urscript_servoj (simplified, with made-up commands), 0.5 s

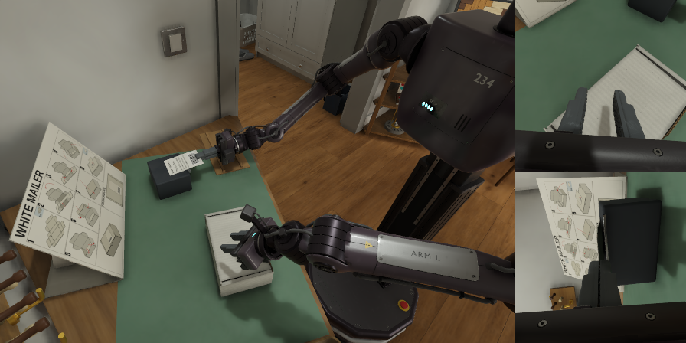R joints -4 46 -25 76 25 14 -38, 595 -431 865, 100 3 -6, -6 0 -100, 0. L joints 70 24 -87 72 -33 -2 -111, 642 -53 918, 37 -63 -68, -86 -51 0, 28. Torso joints 768. Base. Camera 790 290 1529, -36 -61 -70, -89 45 6
right: servoj([-0.0640, 0.8107, -0.4353, 1.3243, 0.4417, 0.2530, -0.6586])
right: rq_move(255)
left: servoj([1.2141, 0.4131, -1.5177, 1.2550, -0.5760, -0.0286, -1.9293])
left: rq_move(189)
set_torso([0.768])
set_base([0.000, 0.000, 0.0000])

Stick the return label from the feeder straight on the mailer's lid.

right: servoj([-0.2798, 0.8463, -0.4320, 1.7852, 0.5998, -0.1184, -0.8492])
right: rq_move(254)
left: servoj([1.2143, 0.4116, -1.5179, 1.2501, -0.5763, -0.0258, -1.9301])
set_base([0.000, 0.000, 0.0001])
